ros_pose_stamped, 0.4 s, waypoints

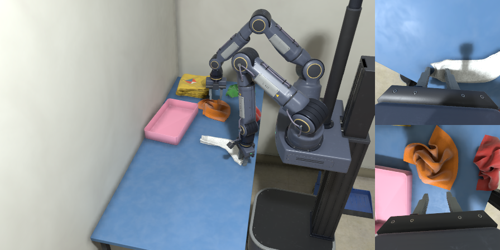R 528 -218 143, 1 0 -100, -98 -17 -1, 46. L 315 121 15, 6 -8 -100, 58 -81 10, 37. Base. Camera 206 1350 1159, 24 -76 -60, -96 -28 -3
right_pose: {position: {x: 0.5277, y: -0.2181, z: 0.1434}, orientation: {x: -0.766, y: 0.642, z: -0.003, w: 0.002}}
right_gripper: {position: 0.0456}
left_pose: {position: {x: 0.3146, y: 0.1210, z: 0.0148}, orientation: {x: 0.951, y: 0.304, z: 0.017, w: 0.047}}
left_gripper: {position: 0.0367}
base: {forward: 0.0000, left: 0.0000, turn_left: 0.000}

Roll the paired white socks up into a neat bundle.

right_pose: {position: {x: 0.5280, y: -0.2181, z: 0.1432}, orientation: {x: -0.766, y: 0.642, z: -0.003, w: 0.002}}
left_pose: {position: {x: 0.3170, y: 0.1177, z: 0.0133}, orientation: {x: 0.951, y: 0.304, z: 0.018, w: 0.051}}
left_gripper: {position: 0.0322}
